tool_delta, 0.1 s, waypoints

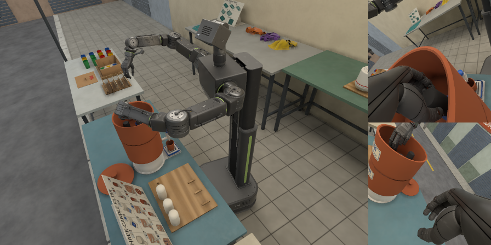R -421 673 1258, 0 100 0, -49 0 -87, 22, tips 13 22 105, 20 57 105, 5 56 105, -8 34 56, -18 33 50. L -318 771 890, 0 100 1, -20 1 -98, 31, tips 14 -18 104, 20 -61 105, 4 -61 105, -8 -35 48, -18 -35 43. Base. Camera 1858, -7 66 75, 99 11 0

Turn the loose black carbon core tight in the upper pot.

R501500499500500500501t500498499i500500500r500500500l500500499 L500499500498500434505t499503500i500496500m500496500r500500501l500500500 B500500500
